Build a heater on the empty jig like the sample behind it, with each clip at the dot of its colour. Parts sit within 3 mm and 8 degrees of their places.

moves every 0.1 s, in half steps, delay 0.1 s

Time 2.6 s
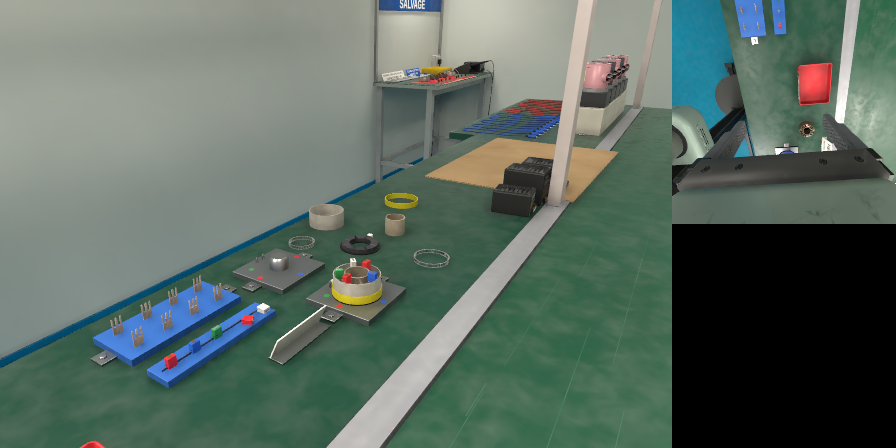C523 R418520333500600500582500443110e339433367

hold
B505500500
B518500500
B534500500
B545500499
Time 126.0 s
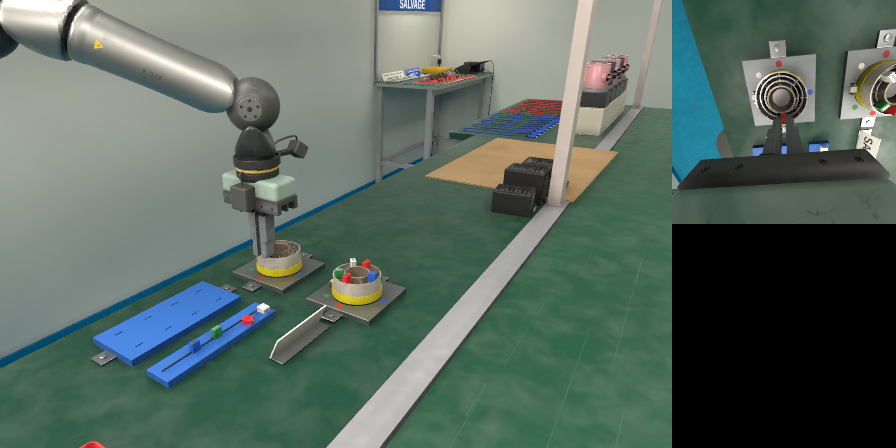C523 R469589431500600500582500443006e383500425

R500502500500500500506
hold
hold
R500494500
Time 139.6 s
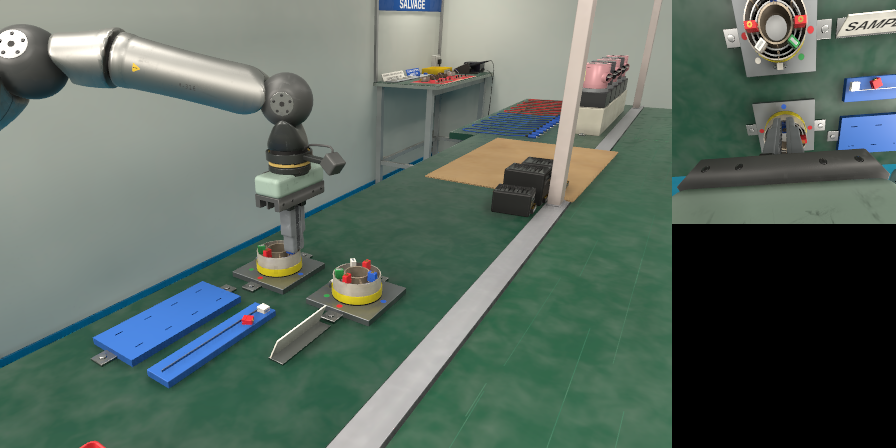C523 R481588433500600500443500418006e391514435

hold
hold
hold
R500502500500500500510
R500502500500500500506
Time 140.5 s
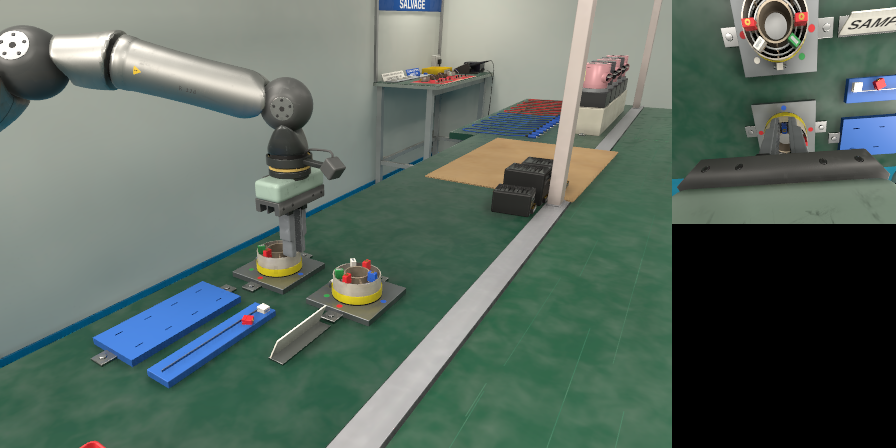C523 R481589433500600500443500418012e391515435

R498474493502500505500
R493478478509502511500
R490486461513502517500
R487494451517502523500
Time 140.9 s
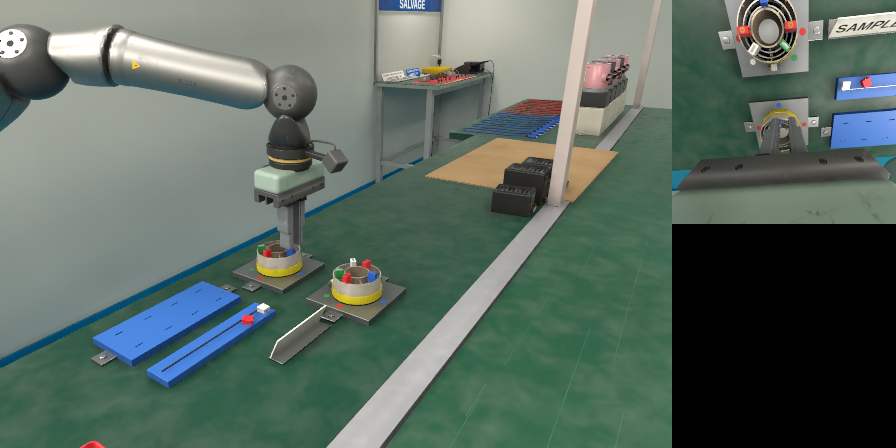C523 R480584430494600504442500419012e392514433

R485500446520502528509
R483498444522502529500
R483498444520502528500
R484498442520502528500
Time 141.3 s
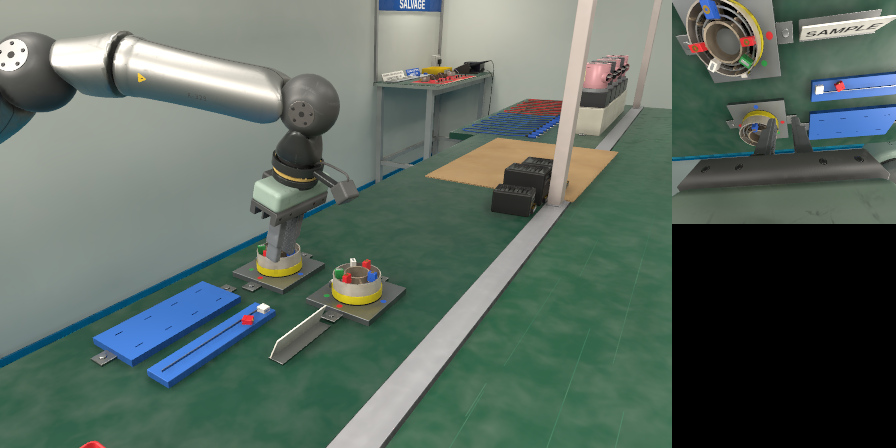C523 R476583418475595520441501419021e401517421

R486500449520504528500
R486508455519504530500
R489520464516502522500
R493534470509500511500
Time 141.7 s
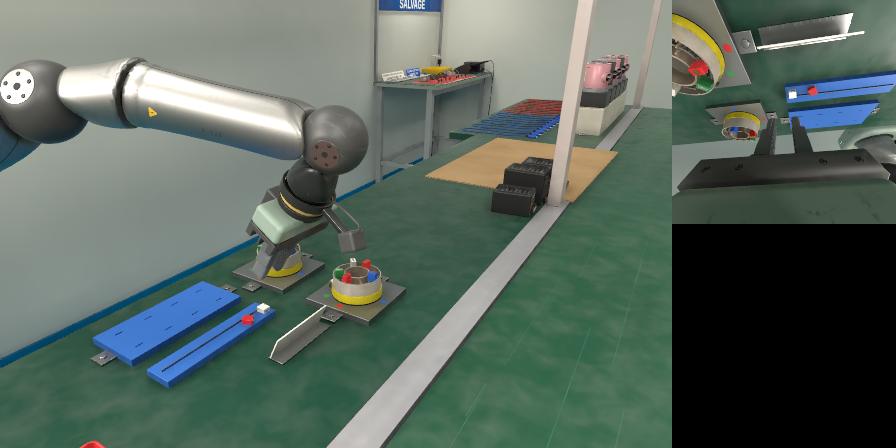C523 R473584407456584534439500421021e409524407

R495538484504500506500
R499536491
R501524498
hold
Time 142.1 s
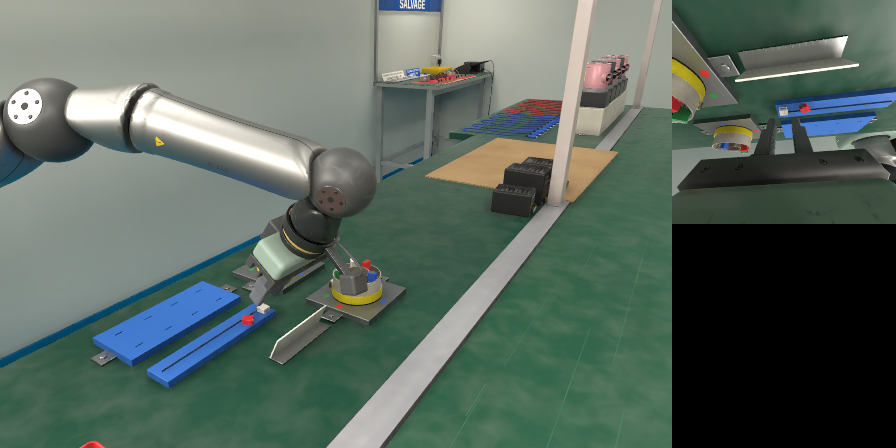C523 R472592404453581536439500421021e413529403

hold
hold
R500510500500498500500
R499518497
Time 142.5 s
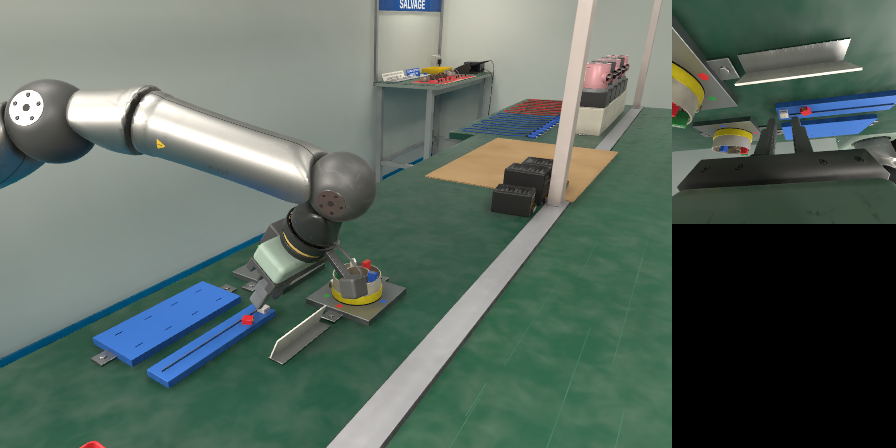C523 R472593404453581536439500421021e413530403

R501518498500498500500
R500510500
R500506500
hold
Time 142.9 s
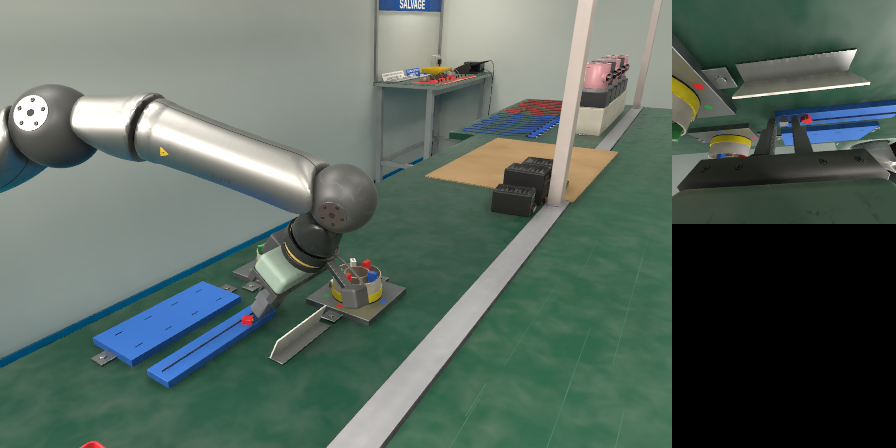C523 R472596404453581536440500420021e413531404

R500500500500500500488
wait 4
R500500500500500500497
R500498500
R500486500
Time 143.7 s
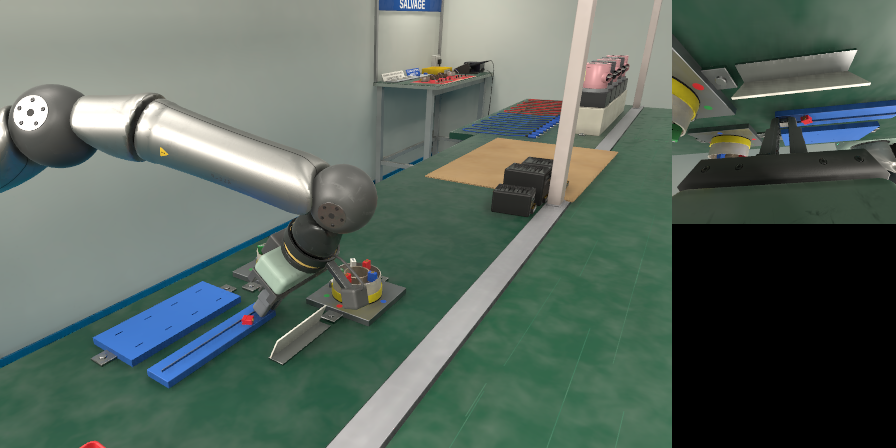C523 R472596404453581536440500420012e413531404

R500472500
R497454501
R494444504499500497500
R490452505496498494500e479464518
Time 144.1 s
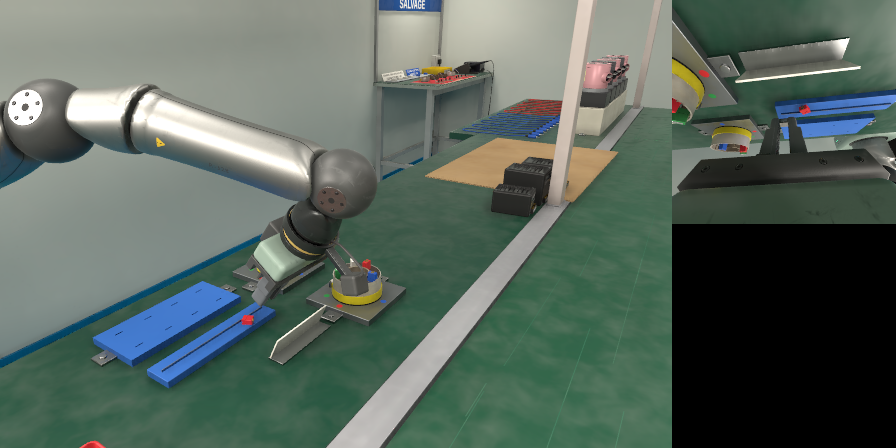C523 R472590404453581536440500420012e412529403

R487470508493498489500e473458531
R489484509490496480500e459446541
R489490507485494470500
R487496506482494466500
